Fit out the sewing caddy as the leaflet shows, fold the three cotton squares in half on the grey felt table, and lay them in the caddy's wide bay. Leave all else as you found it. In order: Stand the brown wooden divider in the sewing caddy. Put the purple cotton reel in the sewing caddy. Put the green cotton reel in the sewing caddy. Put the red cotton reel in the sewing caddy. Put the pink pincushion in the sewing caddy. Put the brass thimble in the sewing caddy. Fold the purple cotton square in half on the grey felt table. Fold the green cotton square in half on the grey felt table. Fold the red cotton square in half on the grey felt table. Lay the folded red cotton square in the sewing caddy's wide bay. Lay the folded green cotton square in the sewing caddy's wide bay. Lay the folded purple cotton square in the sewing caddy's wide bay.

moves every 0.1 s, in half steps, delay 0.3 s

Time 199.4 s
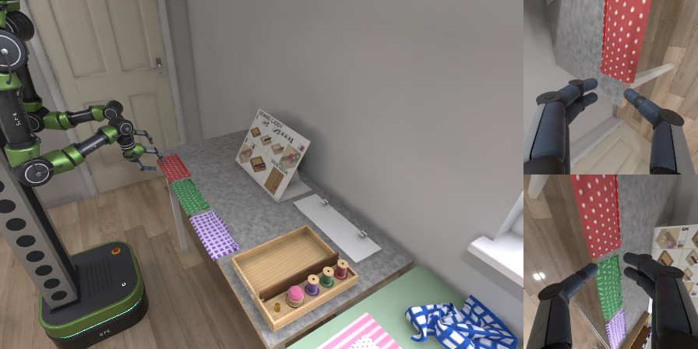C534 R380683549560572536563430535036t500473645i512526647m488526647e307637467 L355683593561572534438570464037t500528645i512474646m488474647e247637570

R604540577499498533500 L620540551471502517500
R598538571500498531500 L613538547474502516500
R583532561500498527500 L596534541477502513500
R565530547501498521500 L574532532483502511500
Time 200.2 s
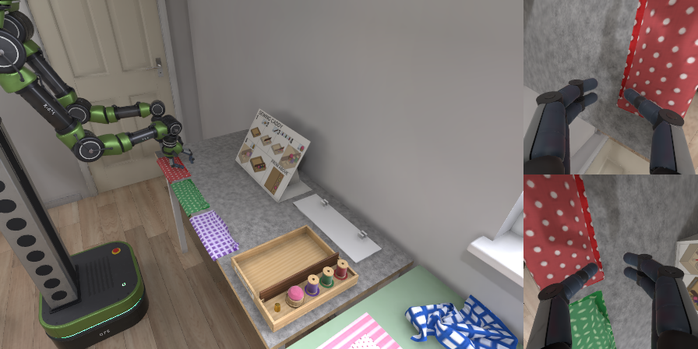C534 R409696570535587536580453537036t500473645i512526647m488526647e339631499 L388696606548587512427547450037t500528645i512474646m488474647e292631582

R502522501 L500522500
L500512500
R505506503 L505506503t500501501
R512504506 L512506508
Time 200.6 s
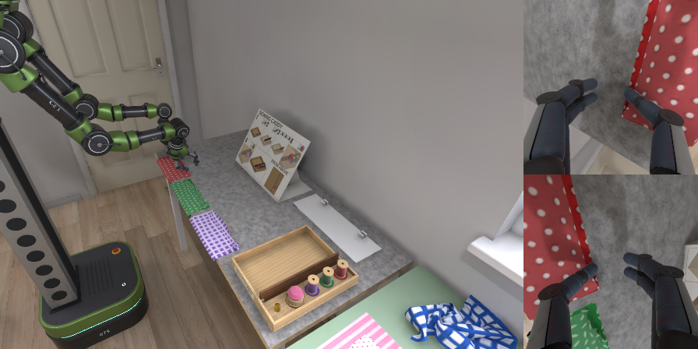C534 R412701573532588536581455537036t500473645i512526647m488526647e345628503 L392701607547588509426545449037t500528645i512474646m488474647e298628584

R518504509t500497501 L517506511
R520504510 L517506511t500503502
Rt500496502 L512506508t500504502
R507502504 L506502505t500505502
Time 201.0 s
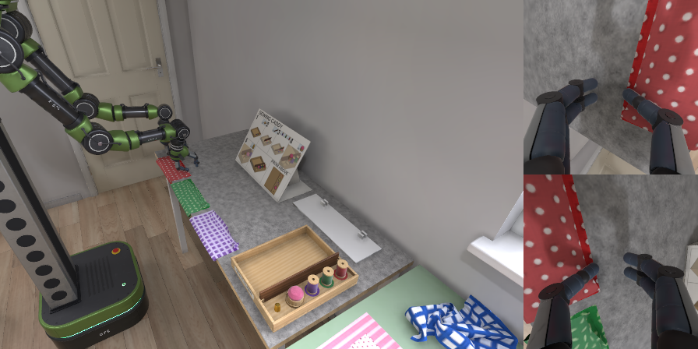C534 R412702573532588536581455538034t500475645i512526647m488526647e346627504 L392702608547588509426544449034t500525644i512474646m488474647e299627585

R502486501t500496502 L501488503t500506502
R496472495t500496501 L496472500
R477462484501500494500 L474462489506500497500
R452458466500502487500t500500499 L449456476511498492500t500501500
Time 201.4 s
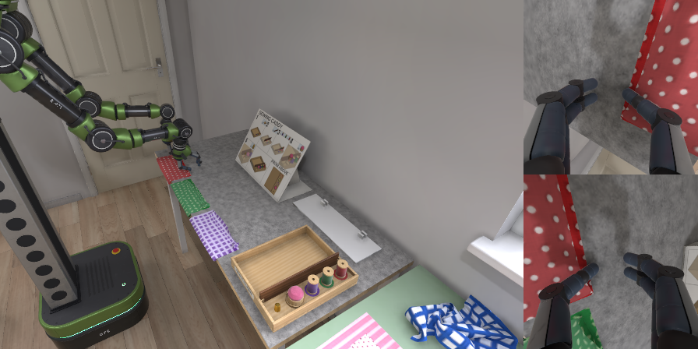C534 R415702574532588536581455538035t500474645i512526647m488526647e348626506 L395702609547588509426544449034t500525645i512474646m488474647e302626586

R421460443502502479500t500502499 L413460459520498488500t500498499
R398464427501502471500 L387462448523498485500
R386466416500502469500 L370466442526498484500t500498499
R381468411501502467500 L366468442527498483500
